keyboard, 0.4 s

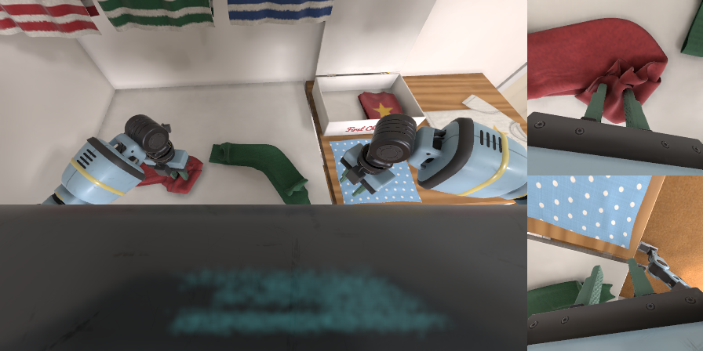R 243 514 243, 0 100 0, 54 1 -84, 40. L -274 585 313, 0 100 0, 99 0 -14, 28. Base. Head 0 62. Camera 729, 0 88 47, 100 0 0

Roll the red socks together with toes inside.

L> r1 x8
